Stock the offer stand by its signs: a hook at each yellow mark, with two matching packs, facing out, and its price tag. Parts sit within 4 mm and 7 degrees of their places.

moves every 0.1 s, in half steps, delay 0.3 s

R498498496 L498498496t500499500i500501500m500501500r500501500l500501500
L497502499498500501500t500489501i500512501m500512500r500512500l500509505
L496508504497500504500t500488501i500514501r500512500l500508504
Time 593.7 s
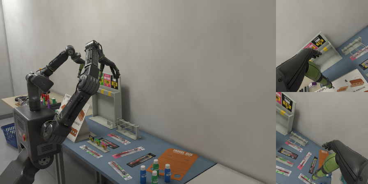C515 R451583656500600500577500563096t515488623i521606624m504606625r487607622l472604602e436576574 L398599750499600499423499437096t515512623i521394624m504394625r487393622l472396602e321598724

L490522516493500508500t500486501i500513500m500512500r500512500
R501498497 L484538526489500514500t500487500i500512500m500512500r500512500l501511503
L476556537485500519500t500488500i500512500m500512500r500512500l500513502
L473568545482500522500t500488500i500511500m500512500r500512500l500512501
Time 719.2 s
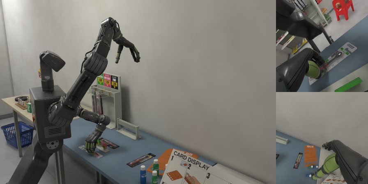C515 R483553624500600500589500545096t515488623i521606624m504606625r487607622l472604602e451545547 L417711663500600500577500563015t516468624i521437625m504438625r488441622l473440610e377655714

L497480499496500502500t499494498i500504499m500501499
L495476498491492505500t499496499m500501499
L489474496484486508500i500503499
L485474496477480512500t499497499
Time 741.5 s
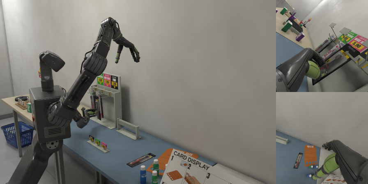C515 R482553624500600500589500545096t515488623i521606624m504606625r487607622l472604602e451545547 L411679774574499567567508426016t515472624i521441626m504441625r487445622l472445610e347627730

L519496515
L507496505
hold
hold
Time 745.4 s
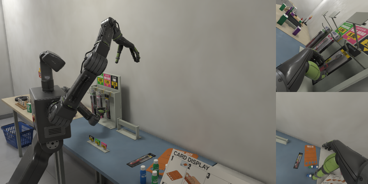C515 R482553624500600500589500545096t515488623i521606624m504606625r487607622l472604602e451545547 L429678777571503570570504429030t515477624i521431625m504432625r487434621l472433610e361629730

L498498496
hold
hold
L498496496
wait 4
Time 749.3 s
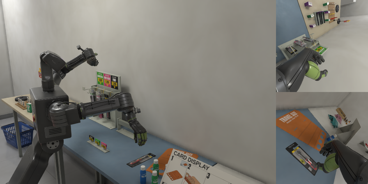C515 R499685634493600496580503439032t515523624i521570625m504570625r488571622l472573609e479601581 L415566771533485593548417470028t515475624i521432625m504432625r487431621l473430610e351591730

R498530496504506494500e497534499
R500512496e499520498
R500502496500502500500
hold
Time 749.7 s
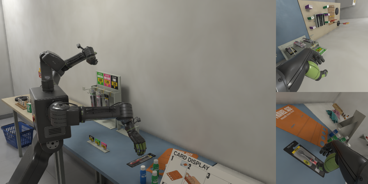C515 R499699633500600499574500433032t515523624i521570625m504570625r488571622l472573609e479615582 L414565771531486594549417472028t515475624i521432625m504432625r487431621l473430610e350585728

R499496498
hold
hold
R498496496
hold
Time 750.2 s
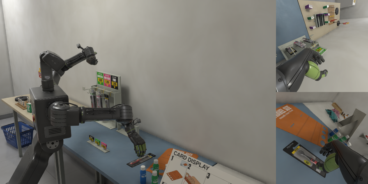C515 R499700633500600500573500432032t515523624i521570625m504570625r488571622l472573609e479617582 L414565771531486594549418472028t515475624i521432625m504432625r487431621l473430610e350585728

hold
R499496498
hold
hold
R499506503
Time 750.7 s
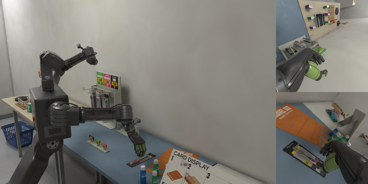C515 R499700633500600500573500432032t515523624i521570625m504570625r488571622l472573609e479617582 L414565771531486594549418472028t515475624i521432625m504432625r487431621l473430610e350585728

R499518507
R499534507
R500544504
R499538503
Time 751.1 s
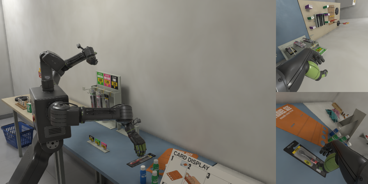C515 R499701634500600500573500432032t515523624i521570625m504570625r488571622l472573609e479617582 L414565771531486594549418472028t515475624i521432625m504432625r487431621l473430610e350585728

R499526498
R498512496
hold
hold
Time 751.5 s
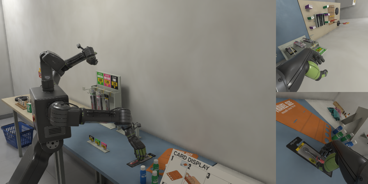C515 R499709635500600499573500432032t515523624i521570625m504570625r488571622l472573609e477624585 L414565771531486594549418472028t515475624i521432625m504432625r487431621l473430610e350585728

Rt500505500i500495500m500495500r500494500l500495500
hold
Rt500505500i500495500m500495500r500494500l500495500
Rt500505500i500495500m500495500r500494500l500495500
Rt500504500i500495500m500495500r500494500l500495500
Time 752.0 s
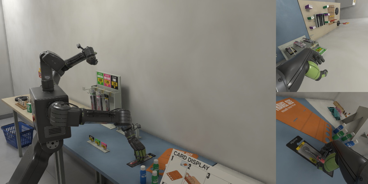C515 R499711635500600500573500432030t515524624i521569625m504569626r488569622l472572609e476625586 L414565771531486594549418472028t515475624i521432625m504432625r487431621l473430610e350585728

Rt500504500i500495500m500494500r500494500l500495500
Rt500499500i500500499m500494500r500494500l500495500
Rt500504499i500498499m500499499r500497500l501495500
Rt501509498i500497499r500498499
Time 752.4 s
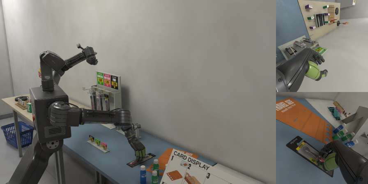C515 R499711635500600500573500432018t515530625i521563626m504562626r488561622l472564609e476625586 L414565771531486594549418472028t515475624i521432625m504432625r487431621l473430610e350585728

Rt501515496i500494499m500500499
Rm500498499
Ri499493498m500497499l500499500
Rm500496499
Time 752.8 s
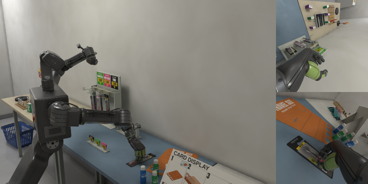C515 R499711635500600500573500432016t515530625i521561625m504560625r487557622l473559609e476625585 L414565771531486594549418472028t515475624i521432625m504432625r487431621l473430610e350585728

hold
Rm500497499
R499498498
R499490498 L504492498503504496500
R501480497500498500500 L512482501504510496500
R504474498495490503500 L518466504507516492500
R504472498489480505500e502476508 L521454505509518491500
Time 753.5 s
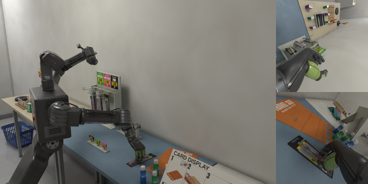C515 R499710635500600499573500432014t515531624i520561625m504560625r487557622l473557609e476625586 L414565771532486594549417471028t515475624i521432625m504432625r487431621l473430610e350585728

R506470499485472505500 L502458499502504499500
R509470500483468506500 L480468488495488507500
R511470499480468505500t499512497i500492498 L477480485493484508500
R512470496480468505500e500494500 L482490487494488505500e505480493
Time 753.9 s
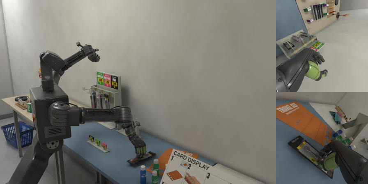C515 R500705635498600494580498440014t515532624i520562625m504560625r487557622l473557609e477621585 L418558772540480589541417463028t515475624i521432625m504432625r487431621l473430610e349585728

R512470496479466506500 L489496492497494504500
R512472496478466505500
R509472500478468505500
R511470499478468505500
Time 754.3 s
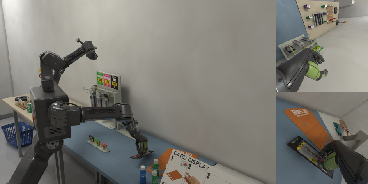C515 R503699634497598478592494462015t515531625i521561625m504560625r487557622l473557609e477617586 L414555771532486594548417471028t515475624i521432625m504432625r487431621l473430610e352580727

R512472496477468503500
R511474495475468504500e499496503
R509474495475470504500e499498503
R509476495476472505500
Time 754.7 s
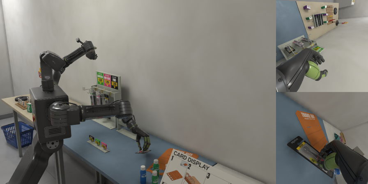C515 R505693634502592461599493487014t515531625i521561626m504560625r487557622l473557609e477613587 L413555771532486594549418471028t515475624i521432625m504432625r487431621l473430610e351580727

R510476497474470506500
R510476497471470505500e495492507
R507478496470470504500e497502504
R506482495471470505500
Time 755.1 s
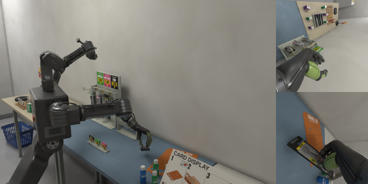C515 R508687633510583445599496511014t515531625i521561626m504560625r487557622l473557609e477611587 L413555770532486594549418471028t515475624i521432625m504432625r487431621l473430610e351580727

R506484495471472505500
R506482495470472506500e497498508
R506484495470472506500e500506504
R506486495470474506500e499504503
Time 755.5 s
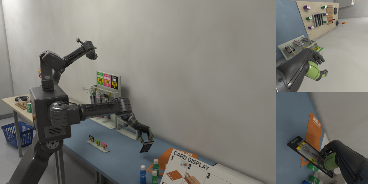C515 R510683632521570431594505534014t515531625i521561626m504560625r487557622l473557609e477609588 L413555771532486594549418471028t515475624i521432625m504432625r487431621l473430610e351580727

R506486495470474506500e498502505
R506486495467474506500e500506504
R504488496467474506500e499504507
R505488497465474506500e498500510
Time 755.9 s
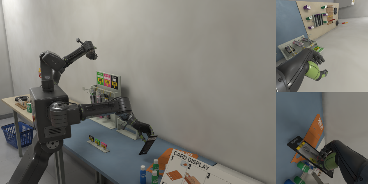C515 R512679631533553422585519550014t515531625i521561626m504560625r487557622l473557609e476609589 L413555771532486594549418471028t515475624i521432625m504432625r487431621l473430610e351580727

R507486496465474506500e496508502
R505488497465476506500e499510498
R504490496465476506500e498508505
R505488497465476506500e499508503 Le503502501
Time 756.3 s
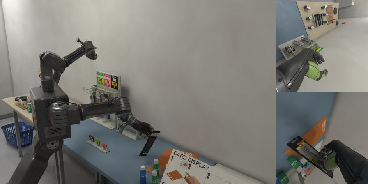C515 R515676631548534419573537558014t515531625i521561626m504560625r487557622l473557609e476609590 L413555770532486594549418471028t515475624i521432625m504432625r487431621l473430610e351580726

R505488497465478506500e498508505
R505488497465480506500e496502506
R505490497469482505500e497502504
R504490498475484504500e500508500
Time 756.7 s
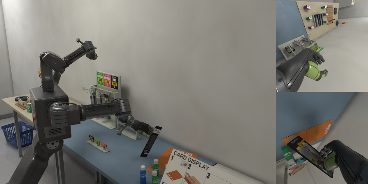C515 R516673631561515422560556558014t515531625i521561626m504560625r487557622l473557609e476611590 L413555771532486594549418471028t515475624i521432625m504432625r487431621l473430610e352580726

R501496497483490502500e499510503
R501496497489494501500
hold
Rt501512496i500492497m500498499r500500501
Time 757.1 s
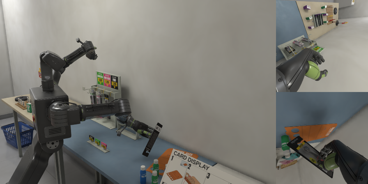C515 R518671631570501429551569551014t515531625i521561626m504560626r487557622l473557609e476612590 L413555771532486594549418471028t515475624i521432625m504432625r487431621l473430610e352580727

hold
hold
Rr500497499
hold
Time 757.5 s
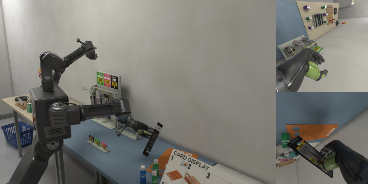C515 R518671631572499430550571550014t515531625i521561625m504561626r487558622l473557609e476612590 L413555771532486594549418471028t515475624i521432625m504432625r487431621l473430610e352580726

R498498496
hold
Rr500501500
hold
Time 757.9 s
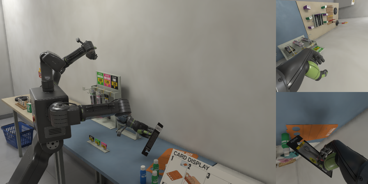C515 R518671631572499430550571550014t515532624i521561625m504561626r487556622l473557609e476612590 L413555771532486594549418471028t515475624i521432625m504432625r487431621l473430610e352580726

hold
B500502500
B499505500
B497510500
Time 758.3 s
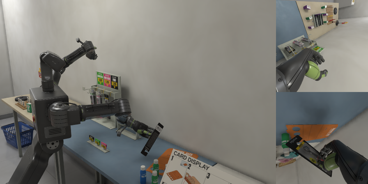C515 R518671631572499430550571550014t514532624i521561625m504561626r487557622l473557609e476612590 L413555771532486594549418471028t515475624i521432625m504432625r487431621l473430610e352580726

B495516500
B494521500
B493526500
B492531500
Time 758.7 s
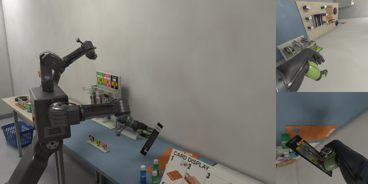C515 R517671633572499430550571550014t514532624i521561625m504561626r487557622l473557609e474612592 L412555772532486594549418471028t515475624i521432625m504432625r487431621l473430610e350580728

L499500498 B490536500
B489540500
B488544500
B488547500
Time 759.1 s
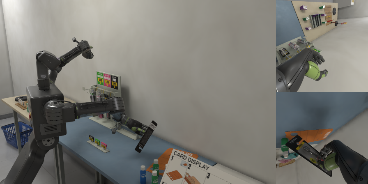C515 R508671643572499430550571550014t514532624i521561625m504561626r487557622l473557609e467612600 L403555782532486594549418471028t515475624i521432625m504432625r487431621l473430610e342580737

B487550500
B486553500
B485556500
B484557500
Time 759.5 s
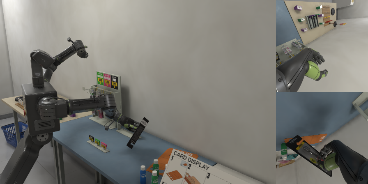C515 R494671658572499430550571550014t514532624i521561625m504561626r487557622l473557609e454612615 L389555797532486594549418471028t515475624i521432625m504432625r487431621l473430610e329580751

B484559500
B484560500
B484560500
Rt502511497i499491497m501497499r500499500 B483560500
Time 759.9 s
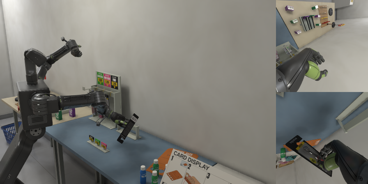C515 R477671677572499430550571550014t514532624i521561625m504561626r487557622l473557609e437612633 L372555816532487594549418471028t515475624i521432625m504432625r487431621l473430610e313580770

B484560500
B484559500
B484558500
B485556500
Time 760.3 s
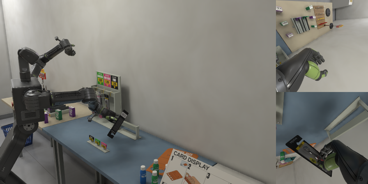C515 R459671698572499430550571550014t515532624i521561625m504561626r487556622l473557609e419612654 L354555837532486594549418471028t515475624i521432625m504432625r487431621l473430610e294580790

B486553500
L500496496 B487550500
B487547500
B488543500
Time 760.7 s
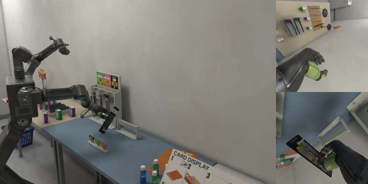C515 R441671717572499430550571550014t515532624i521561625m504561626r487556622l473557609e401612673 L336555856532486594549418471028t515475624i521432625m504432625r487431621l473430610e277580810

B489539500
B491535500
B492531500
B493526500
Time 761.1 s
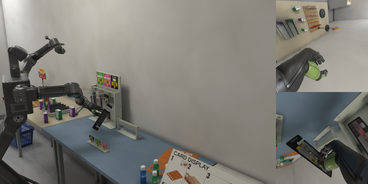C515 R427671732572499430550571550014t515532624i521561625m504561626r487556622l473557609e387612689 L323555872532487594549418471028t515475624i521432625m504432625r487431621l473430610e263580826

B494521500
B496515500
B498510500
B499505500
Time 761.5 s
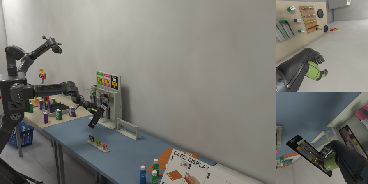C515 R418671742572499430550571550014t515532624i521561625m504561626r487556622l473557609e377612700 L314555882532486594549418471028t515475624i521432625m504432625r487431621l473430610e253580837

hold
hold
hold
hold
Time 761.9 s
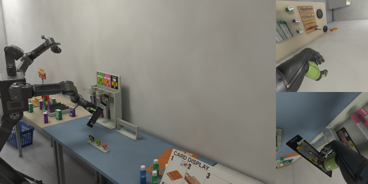C515 R416671745572499430550571550014t515532624i521561625m504561626r487556622l473557609e374612704 L311555884532486594549418471028t515475624i521432625m504432625r487431621l473430610e250580840

hold
hold
hold
hold
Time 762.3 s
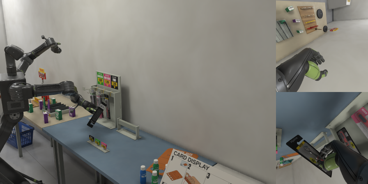C515 R416671745572499430550571550014t515532624i521561625m504561626r487556622l473557609e374612704 L312555884532486594549418471028t515475624i521432625m504432625r487431621l473430610e250580840

hold
R497500495496498502500
R495502494494496505500t501508498i500494498m500498499
R493506490488494511500t501506499i500495499
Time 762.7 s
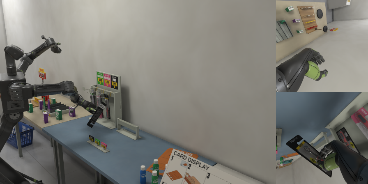C515 R416671745572499430550571550014t515532624i521561625m504561626r487556622l473557609e374612704 L311555884532486594549418471028t515475624i521432625m504432625r487431621l473430610e250580840

R492510484479492515500t501505499i500496499m500499500
R489514479471488519500t501505499e505512488
R486516478469484522500t501504499i500497499r500499500e508516480
R486518478468482525500
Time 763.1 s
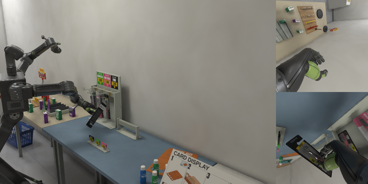C515 R415672744574498433544577546015t515531625i521561625m504561625r487556622l473557609e374612703 L311555884532486594549418471028t515475624i521432625m504432625r487431621l473430610e250580840

R487514479468482525500
R486518480468480525500t500503499i500497499
R487516482469478522500e506512481
R489516483469478522500e506516481
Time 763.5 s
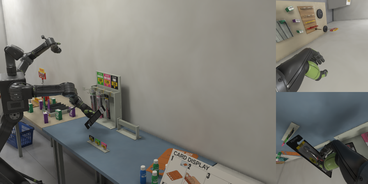C515 R413676740582496444525592529016t515531625i521562625m504561626r487555622l473557609e376614700 L311555884532486594549418471028t515475624i521432625m504432625r487431621l473430610e250580840

R490516485469478522500i500498500e504508489
R492516488471474522500e504512487
R493514490472472521500e505514479
R493514495473470518500
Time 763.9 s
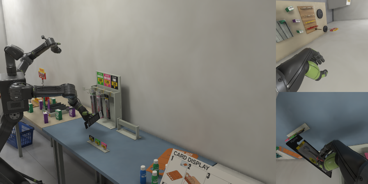C515 R411680738591499459504600508016t515530624i521561625m504561626r487555622l473557609e377615696 L311555884532486594549418471028t515475624i521432625m504432625r487431621l473430610e250580840

R495512498473468518500
R495514503474468515500
R496512504475466513500
R496510509474464511500e502502495
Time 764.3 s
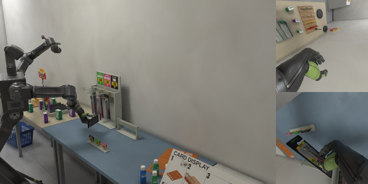C515 R409684737598506480491599486016t515530624i521562626m504561626r487555622l473557609e378617693 L311555884532486594549418471028t515475624i521432625m504432625r487431621l473430610e250580840

R497508513473462509500e502510490
R499508516473458505500e500502500
R500506522474456502500e498492510
R497506526474456497500e499504503
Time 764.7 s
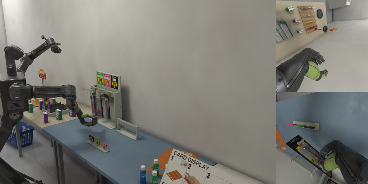C515 R409687740599514504489592463016t515530624i521562626m504561626r487555622l473557609e378616692 L311555884532486594549418471028t515475624i521432625m504432625r487431621l473430610e250580840

R497500529474458493500e498512501
R496500531471458488500e497516504
R495498534471458483500e496526504
R491494536471462479500e494532505
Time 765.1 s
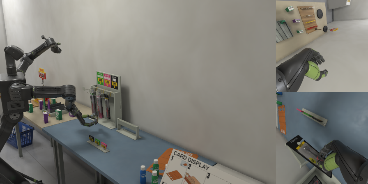C515 R408689747593517533505583444016t515530624i521562626m504561626r487555622l473557609e378616692 L311555884532486594549418471028t515475624i521432625m504432625r487431621l473430610e250580840

R489488537471466474500e492530511
R486488534470470468500e488534517
R487484531470478463500e486534521
R487480527469484462500e481540525
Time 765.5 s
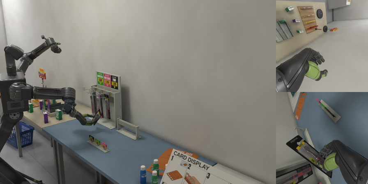C515 R407688756582515556534566433016t515530624i521562626m504561626r487555622l473557609e377621692 L311555884532486594549418471028t515475624i521432625m504432625r487431621l473430610e250580840

R488478522467490461500e480540523
R488478517466496459500e479536524
R493478513466498459500e480534522
R496478511468498463500e483530515
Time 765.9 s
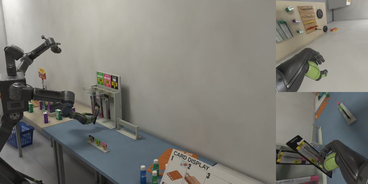C515 R403685764575508566559536428016t515530624i521562626m504561626r487555622l473557609e374629697 L311555884532486594549418471028t515475624i521432625m504432625r487431621l473430610e250580840

R504480512472500467500e486530507
R519482520485500474500e485530505
R534482528497500481500e485528505
R533486526e488522506
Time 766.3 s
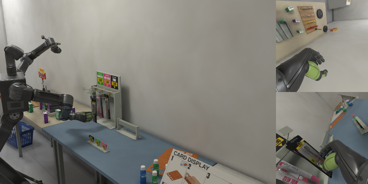C515 R402680767575502566566499425016t515530624i521562626m504561626r487555622l473557609e371636701 L311555884532486594549418471028t515475624i521432625m504432625r487431621l473430610e250580840

R519494515503500496500e491514505
R509494504e496506502
R502496499
hold
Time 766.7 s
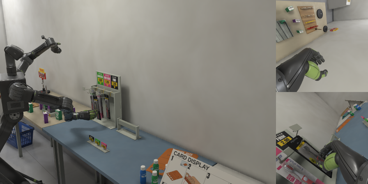C515 R409677773575496566565488425016t515530624i521562626m504561626r487555622l473557609e368641702 L312555884532486594549418471028t515475624i521432625m504432625r487431621l473430610e250580840

hold
R498496496500502504500
R498494496499504507500
R502490499498508510500
R507490505499510512500
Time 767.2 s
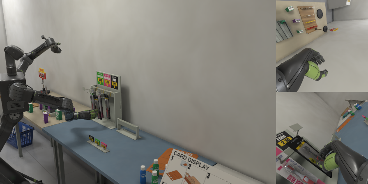C515 R409677773575495566565488425016t515530624i521562626m504561626r487555622l473557609e367642702 L311555884532486594549418471028t515475624i521432625m504432625r487431621l473430610e250580840

R519492515499506507500
R530498523499502503500
R531498527
R526498525
